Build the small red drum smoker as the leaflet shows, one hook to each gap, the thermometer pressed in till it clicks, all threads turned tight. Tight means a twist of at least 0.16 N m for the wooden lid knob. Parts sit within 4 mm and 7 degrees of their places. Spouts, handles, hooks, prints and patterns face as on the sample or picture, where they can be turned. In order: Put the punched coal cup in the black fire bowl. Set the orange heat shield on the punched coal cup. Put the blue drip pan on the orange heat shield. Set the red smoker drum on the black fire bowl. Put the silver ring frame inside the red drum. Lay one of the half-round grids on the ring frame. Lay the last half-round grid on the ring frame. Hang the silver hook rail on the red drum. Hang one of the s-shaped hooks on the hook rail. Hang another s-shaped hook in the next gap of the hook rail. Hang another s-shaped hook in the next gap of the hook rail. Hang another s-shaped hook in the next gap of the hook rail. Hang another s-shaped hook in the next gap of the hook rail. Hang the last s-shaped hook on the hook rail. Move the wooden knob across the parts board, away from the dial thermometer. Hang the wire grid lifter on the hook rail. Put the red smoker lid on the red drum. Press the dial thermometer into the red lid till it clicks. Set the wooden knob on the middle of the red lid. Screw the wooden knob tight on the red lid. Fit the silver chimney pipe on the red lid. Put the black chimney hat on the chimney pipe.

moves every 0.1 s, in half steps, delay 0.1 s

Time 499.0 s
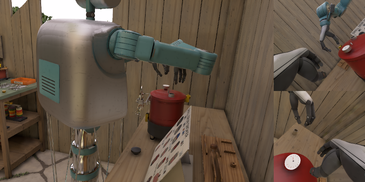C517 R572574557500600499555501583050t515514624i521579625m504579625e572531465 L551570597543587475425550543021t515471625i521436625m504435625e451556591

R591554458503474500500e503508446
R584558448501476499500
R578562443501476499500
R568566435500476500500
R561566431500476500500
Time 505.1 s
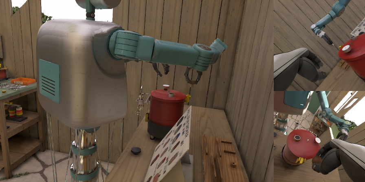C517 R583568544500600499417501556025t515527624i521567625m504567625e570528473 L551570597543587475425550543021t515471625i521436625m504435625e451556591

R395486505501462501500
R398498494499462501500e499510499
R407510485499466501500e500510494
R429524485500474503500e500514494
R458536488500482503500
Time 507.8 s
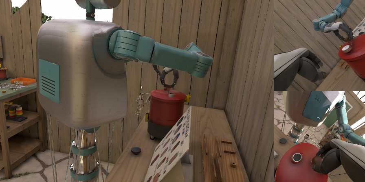C517 R553576543500600500402500520025t515527624i521567625m504568625e569535473 L551570597543587475425550543021t515471625i521436625m504435625e451556591

hold
R501500499
R503500497
R503500497
hold
R500502500
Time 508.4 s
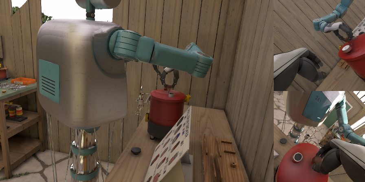C517 R553576542500600499402500520025t515527624i521567625m504568625e569535472 L551570597543587475425550543021t515471625i521436625m504435625e451556591

R500506500
R500508500
R500510500
R500512500
R500512500
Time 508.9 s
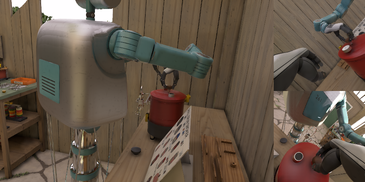C517 R553577542500600499402500520025t515527624i521567625m504568625e569535472 L551570597543587475425550543021t515471625i521436625m504435625e451556591

R500508500
R500500500
hold
hold
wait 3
R500500500501512499500
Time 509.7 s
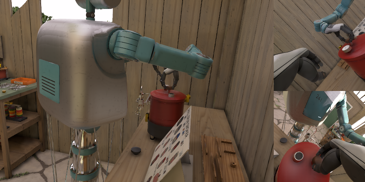C517 R553578542500600500402500520025t514527624i521567625m504567625e569536472 L551570597543587475425550543021t515471625i521436625m504435625e451556591

R500500500501528499500
R500500500501562499500
R500502500500594500500t503512498
R500502500501608501500
R500502500501610501500e506488421
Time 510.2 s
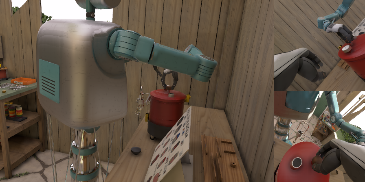C517 R553578542501600500419501559026t514527624i521567625m504567625e571537461 L551570597543587475425550543021t515471625i521436625m504435625e451556591

R499502501501606501500
R499502501501600501500e499500465
R500502500500600500500
R500502500500602500500
R499502501500606500500
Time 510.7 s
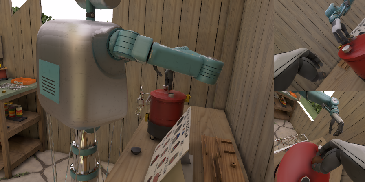C517 R553578543500600500491500600025t515527624i521567625m504568625e571536449 L551570597543587475425550543021t515471625i521436625m504435625e451556591

R500502503501610501500
R501502501501598501500
R501502501500568500500
R500502500499532499500t501507499i499495499m500498500
R500502500499498499500t500501500i500499500m500499500
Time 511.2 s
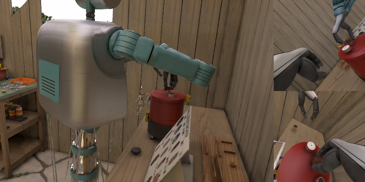C517 R553578543500600501575500566026t515526625i521567625m504567625e569542462 L551570597543587475425550543021t515471625i521436625m504435625e451556591

R500502500499462499500t500499500i500501500m500501500
R499502499497424500500t500499500i500502500m500502500
R500502497499398501500t500498500i500502500m500503500
R500500497500390500500t500497500i500503500m500503500e509468435
R500498497503392500500t500496500i500504500m500504500
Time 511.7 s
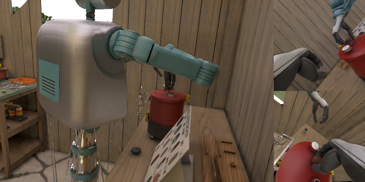C517 R553578543500600499540501592030t515525625i521570626m504570625e571539453 L551570597543587475425550543021t515471625i521436625m504435625e451556591

R501498499501398501500i500503500m500501500e506472486
R503498500501402501500i500501500
R504498501501402501500m500499500
R501500501500398500500t500503500i500498500m500499500
R500500500500394500500t500507500i500494500m500495500
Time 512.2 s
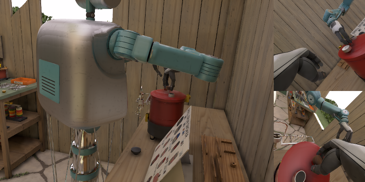C517 R553578542500600500459500591036t515521625i521573626m504572625e572535452 L551570597543587475425550543021t515471625i521436625m504435625e451556591

R500498500500390500500i500494500
R500498500501410499500t500502500i500497500m500498500
R500500500501444499500t500505499i500497499
R500500500500480500500t500511497i500494498m500499499
R500500500499510499500t500515496i500492498m501497499
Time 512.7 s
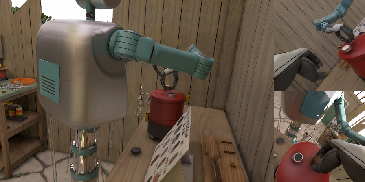C517 R553578542500600501403500525028t516525625i521568626m504568625e570536470 L551570597543587475425550543021t515471625i521436625m504435625e451556591

R499502501499550499500t500511497i500494498m501498499e510496453
R500500500500588500500t500508498i499495499
R499500499500604500500
R500500500500606500500t501509498i499494499m500496499
R499502501501604501500t502510497i499493498
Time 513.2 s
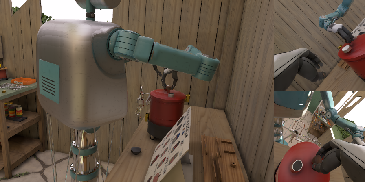C517 R553578542500600500421500562026t514527624i522568625m504569625e572535458 L550570597543587475425550543021t515471625i521436625m504435625e451556591

R499502501503598500500t502511497i499492498
R500502500500596500500
R500502500499598501500
R501500501501604501500
R501500501501608501500
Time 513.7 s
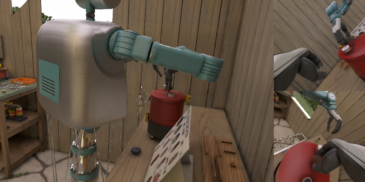C517 R553578543500600499500501600026t514528624i521567625m504569625e572535449 L551570597543587475425550543021t515471625i521436625m504435625e451556591

R501500501500610500500
R501500501500584500500
R501500501501550499500t502509498i500494499
R501500499500512500500t501503499i500498499m500499499
R501500499500482500500t500499500i500501500m500501500
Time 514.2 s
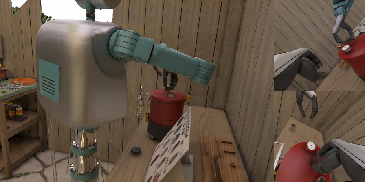C517 R553578543500600501577499564026t515527624i521567625m504569625e570540463 L551570597543587475425550543021t515471625i521436625m504435625e451556591

R500500500500442500500i500501500m500502500
R499502499499408499500t499499500i500502500m500502500
R500500497500396500500t499498500i500503500m500503500
R500500497500396500500t499497500i500503500m500503500e506466452
R501498499501400501500m500501500
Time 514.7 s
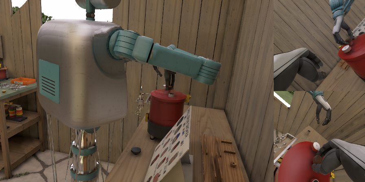C517 R553579543500600499532500595030t515525624i521570625m504571625e571537452 L551570597543587475425550543021t515471625i521436625m504435625e451556591

R503496500501404501500t500497500
R503498500501404501500
R501500501500400500500
R501500501500398500500t501503500i500497500m500498500
R500498500500392500500t501505500i500495500m500495500
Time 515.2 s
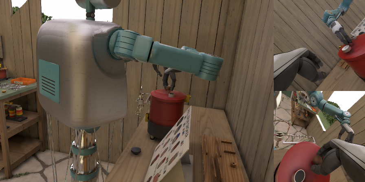C517 R553578542500600500446501584035t515522624i521572625m504572625e572534453 L551570597543587475425550543021t515471625i521436625m504435625e451556591

R500498500501394501500
R500498500501420501500t500504500i500496500m500495500
R500500500501452499500t500502500i500499500m500501500
R500500500500478497500t500507499i500496499m500500499e497490520
Rt500512497i499493498m500499499
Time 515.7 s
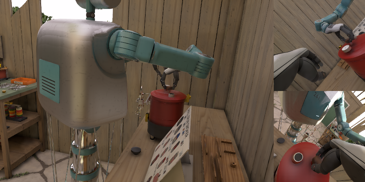C517 R553578542499600501403499523028t516525625i521567626m504567625e570535471 L551570597543587475425550543021t515471625i521436625m504435625e451556591

Rt500510497i499495498
R499500501t499509498i500494499m500497500
Ri500494499
hold
R500500500500502500500
R499500501500512500500
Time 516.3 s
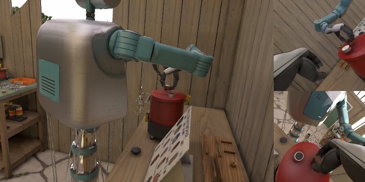C517 R553578542500600500402500520026t516526624i521566625m504567625e570534471 L551570597543587475425550543021t515471625i521436625m504435625e451556591

R497500500500528500500
R499502499500562500500
R499502499500594500500
R499502499500606500500
R500502500500604500500t503511497i499494498m500496498e506484426
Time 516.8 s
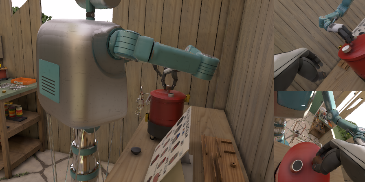C517 R553578542501600500425500566026t514526624i521566625m504568625e572535460 L550570597543587475425550543021t515471625i521436625m504435625e451556591

R500502500501600501500t503513497i499493498
R500502500501598501500
R500502500500596500500t503512497e497508489
R500502500500598500500
R501502501500602500500
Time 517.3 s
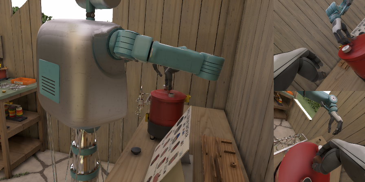C517 R553578543500600500496500600025t514527624i521566625m504568625e572533448 L551570597543587475425550543021t515471625i521436625m504435625e451556591

R501502501500606500500
R503500500500604500500
R501500499499578499500
R501500499499542499500t502508498i500494498m500496499
R501500499499508499500t500502500i500498500m500499500
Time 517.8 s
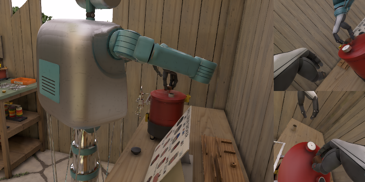C517 R553578543500600501575500566025t515527624i521567625m504568625e570539462 L551570597543587475425550543021t515471625i521436625m504435625e451556591

R500500497499476499500t500499500i500501500m500501500e506488480
R500502497499436499500i500502500m500502500
R500502497500404500500t499498500i500502500m500502500
R500500497500394500500t499498500i500502500m500503500
R500500497500396500500t499497500i500502500m500503500e506466455
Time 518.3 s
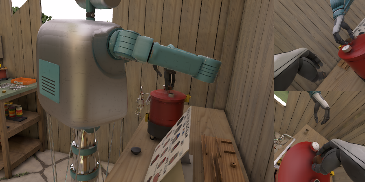C517 R553579543500600500537500593030t515525624i521570625m504570625e572536454 L551570597543587475425550543021t515471625i521436625m504435625e451556591

R501500499500402500500i500502500m500501500
R503498500501404501500t500498500
R503498500501404501500
R501498501501400501500t500499500
R500500500500396500500t500504500i500496500m500497500
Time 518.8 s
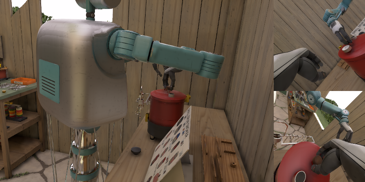C517 R553578542500600500451500587034t515522624i521572626m504572625e572532450 L551570597543587475425550543021t515471625i521436625m504435625e451556591

R500500500500390500500t500505500i500494500m500496500
R500500500500396500500m500496500
R499498501500426500500t500499500i500499500m500501500
R499498501501462499500t500505499i499497499m501500500
R500500500501498499500t500510497i499494498m501499499e501492501
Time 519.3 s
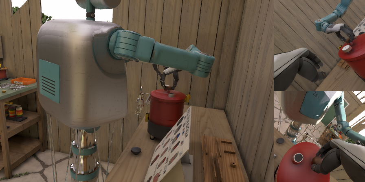C517 R553578542500600500403499525029t515524625i521567626m504569625e570534469 L551570597543587475425550543021t515471625i521436625m504435625e451556591

R500502500499530499500t501514497i499492498m500497499
R500502500499568499500t501512497i500493498m500497499
R500500500500598500500t502512498i500492498m500497500
R500500500501608501500i500491498
R500500500501604501500
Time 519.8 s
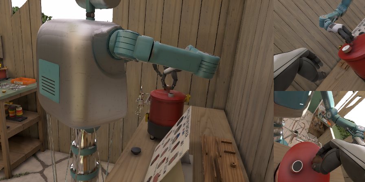C517 R553578542501600500428501569026t515527624i521567625m504569625e572533460 L551570597543587475425550543021t515471625i521436625m504435625e451556591

R499502501500598500500t502511497m500496499
R499502501500594500500
R500502500500594500500
R500502500500596500500
R500502500500600500500
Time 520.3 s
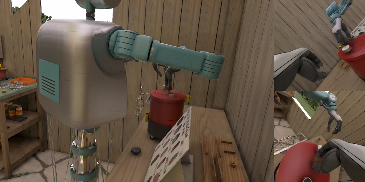C517 R553578543501600500507500600025t515527624i522567625m504568625e572532449 L551570597543587475425550543021t515471625i521436625m504435625e451556591

R501502501501608501500
R501500501501602501500
R500500500500574500500
R500500500499538499500t502507498i499494498m500497499
R501500499499504499500t500502500i500499500m500499500
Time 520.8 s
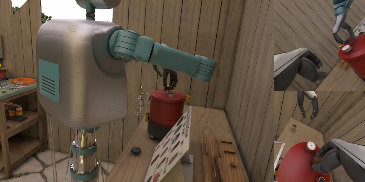C517 R553578543500600501576499565025t515527624i522567625m504568625e571537462 L551570597543587475425550543021t515471625i521436625m504435625e451556591

R500502497497472500500t500499500i500501500m500501500e507484476
R500502497499432501500t500499500i500502500m500502500
R499502499499402501500t499498500i500502500m500503500
R500500497500394500500t499498500i500502500m500503500
R500498497500398500500t500497500i500503500m500503500e505468459
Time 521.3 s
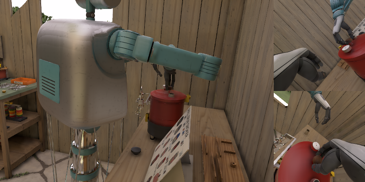C517 R553579543500600499535501594030t515525624i522570626m504571625e572534454 L551570597543587475425550543021t515471625i521436625m504435625e451556591

R501498499501404501500
R503498500501408501500t500498500i500502500m501500500
R501498501501408501500m500499500
R501498501501404501500t500499500
R500500500500400500500t500503500i499496500m500497500
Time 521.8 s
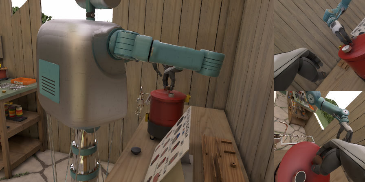C517 R553578542500600499459501591035t515522624i522572626m505573625e573530451 L551570597543587475425550543021t515471625i521436625m504435625e451556591

R500500500501394499500t500505500i499494500m500495500
R500500500500396500500m500495500
R500500500500422500500t500504500i500496500m500496500
R500498500500456500500t500503499i500497499m500500499
R500500500500482500500t500509498i500495498m500500499
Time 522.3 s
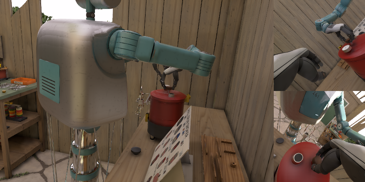C517 R553578542500600500403500525028t516524625i521567626m504567625e571533469 L551570597543587475425550543021t515471625i521436625m504435625e451556591

Rt500511497i500494498m500499499
hold
Rt500511498i500494499m500497500
Ri500493498
Rt500511497m500496499
R500500500501506499500t500512497e504492493
R500500500501518499500
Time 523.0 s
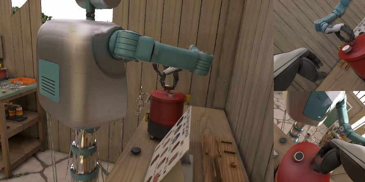C517 R553578542500600500402500521025t516526624i522566625m504567625e570533471 L551570597543587475425550543021t515471625i521436625m504435625e451556591

R500500500500548500500
R499500501499584501500
R500500500500602500500
R500500500500602500500e506484424
R500500500500598500500
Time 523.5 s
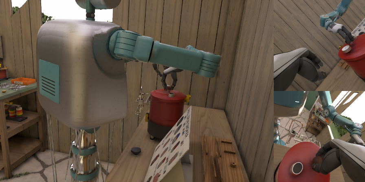C517 R553578542501600500433500574025t514526624i522566625m504568625e572532458 L551570597543587475425550543021t515471625i521436625m504435625e451556591

R499500501501594501500
R499502499501592501500
R499502499500594500500
R499502501500598500500
R500500503500604500500
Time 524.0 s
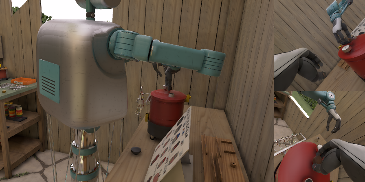C517 R553579542501600500512500599025t514527624i522566625m504568625e573529449 L551570597543587475425550543021t515471625i521436625m504435625e451556591

R501500501500610500500
R501500501500596500500
R500500500500564500500t503512497m500495498
Rt502506499i499496499m500497499
R500500497497496500500t499500500i500499500m500500501
